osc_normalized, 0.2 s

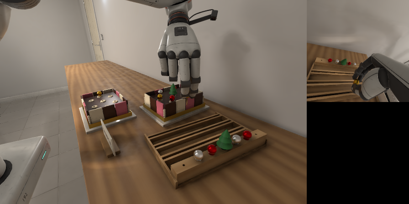R 668 -28 961, 2 0 -100, -43 -90 0, 14, tips 21 48 176, 34 83 178, 9 85 178, -15 61 79, -31 59 72. Camera 438 -406 1121, 27 87 -41, 94 -33 -6

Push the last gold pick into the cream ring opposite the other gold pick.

[-0.217, 0.191, -0.008, -0.004, -0.003, -0.218, 1.00, 0.000, 0.000, 0.000, 0.000, 0.000, 0.000, 0.000, 0.000, 0.000, 0.000, 0.000, 0.000, 0.000, 0.000, 0.000]
